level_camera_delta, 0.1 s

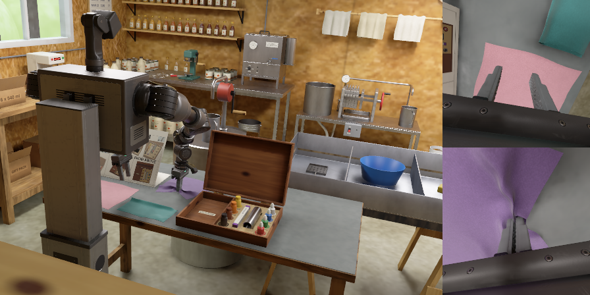R -164 910 1961, -6 100 2, -34 0 -94, 2. L -425 824 1892, 16 99 -5, -34 1 -94, 46. Base. Camera 924, 2 32 95, 100 -6 0

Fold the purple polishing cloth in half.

R497499496500500500498 L500500500 B500500500
